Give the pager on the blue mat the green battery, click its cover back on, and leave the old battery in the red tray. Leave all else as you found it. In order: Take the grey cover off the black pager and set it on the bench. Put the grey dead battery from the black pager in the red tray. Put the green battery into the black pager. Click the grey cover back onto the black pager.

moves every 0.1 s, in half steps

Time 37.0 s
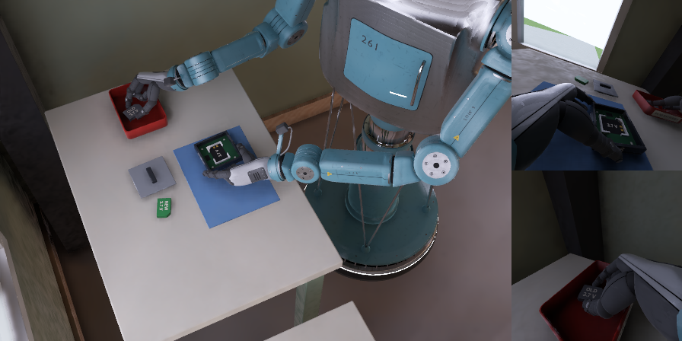C557 R415832509446568451434501575017t516524624i516567625m506544567e513813561 L474833468442547566574497567066t517508625i515399625m506455565e590796443

Rt500502500i500497500 L500494500t500497501i500505501
Rt500501500i500499500 Lt500498500i500502500m500500499
Rt500499500i500501500 Lt501500500i500499500
Rt500499500 Li501498500
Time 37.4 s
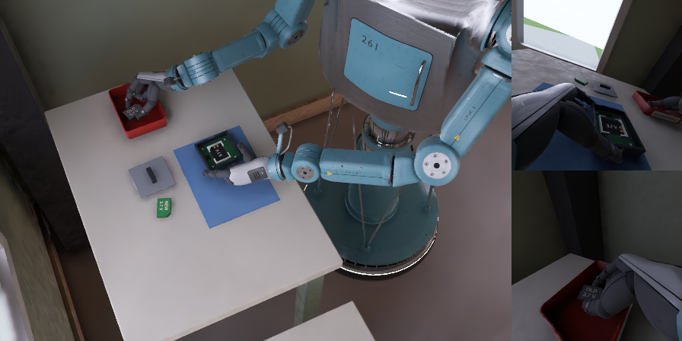C557 R415832509446568451434501575018t516523624i516568625m506544568e513813561 L474832468442547566574497567067t517508624i515397625m506455565e590796443

Rt500498500i500502500 Lt501502500i501498500
Rt500497500i500503500 Lt500502499i500498499
Li500497499
Ri500502500 Li500496499m500500501
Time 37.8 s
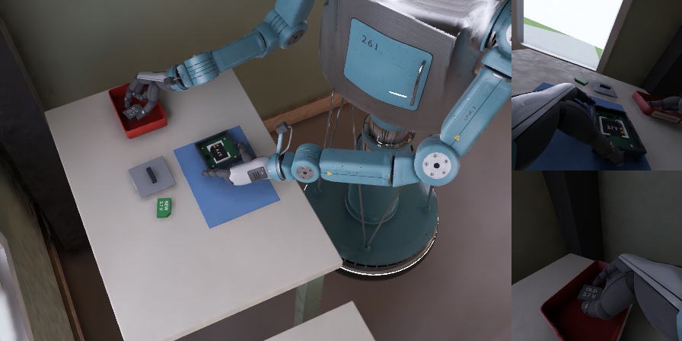C557 R416832509446568451434501575022t516520624i516571625m506544568e513813561 L474832468442547566574497567070t517511623i516396624m506456565e590796443

Ri500502500
hold
Lt499501500i500499499m500501504
Lm500500506
Lt499501500i500499500m500500506
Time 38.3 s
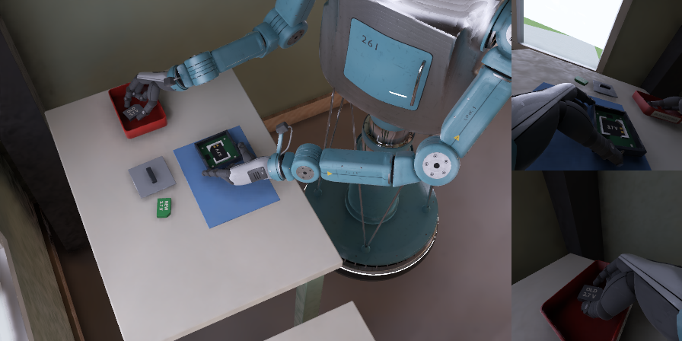C557 R416832509446568451434501575023t516520624i516572625m506544568e513813561 L474832468442547566574497567070t517511623i516397625m506456570e590796443

Lt499501500m500500504
Ri500499500
Lm500500502
hold
Lm500500501
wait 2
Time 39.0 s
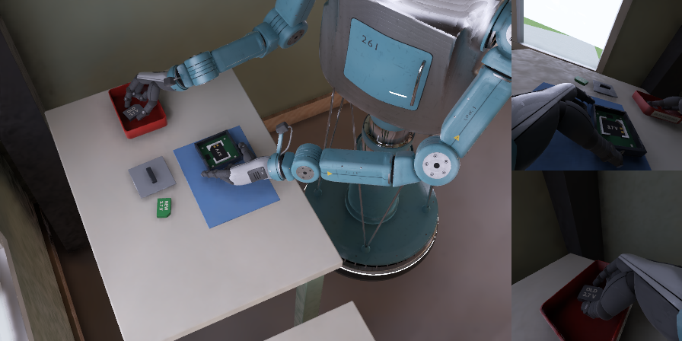C557 R416832509446568451434501575023t516520624i516571625m506544568e513813561 L474832468442547566574497567072t516512623i516394624m506456574e590796443

R500484500 L504494492
R500464500 L510490484
R500444500t500501500i500502500m500500502 L514486474
R502436496502500500500t500498500i500505500m500499504e478496498 L518484468
